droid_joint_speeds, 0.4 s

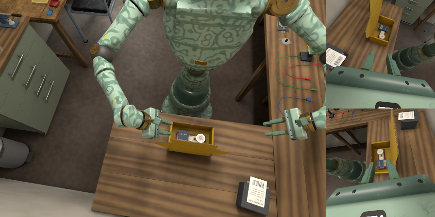R joints 65 38 -66 80 -95 83 -90, 502 -116 1116, -8 71 -70, 99 11 0, 34. L joints 40 60 -36 92 -99 92 -94, 455 286 1123, 8 -71 -70, -99 -11 -1, 34. Torso joints 488. Base. Camera 719 -90 1893, -36 -7 -93, -13 99 -3

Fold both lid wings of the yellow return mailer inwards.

[-0.06, -0.08, -0.01, -0.77, 0.12, 0.05, -0.59, 0.69, 0.46, -0.71, -0.43, -0.83, -0.29, 0.09, -0.37, 0.69, 0.000, 0.000, 0.000, 0.000]
